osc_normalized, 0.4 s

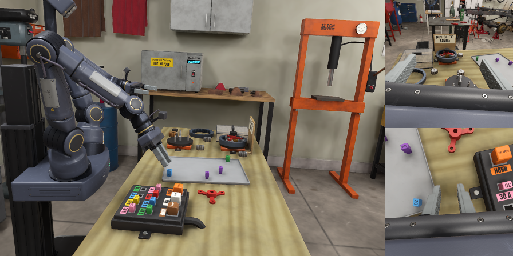R 437 -318 95, 55 -18 -81, -31 -95 0, 27. L 360 272 265, 94 -34 -7, -35 -94 -6, 110. Base. Camera 411 -1292 472, 11 96 -25, 99 -10 5

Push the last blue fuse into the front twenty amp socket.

[0.085, 0.409, -0.136, 0.004, 0.009, -0.147, 0.51, 0.001, 0.004, -0.001, 0.000, 0.000, 0.000, -1.00, 0.000, 0.000, 0.000]
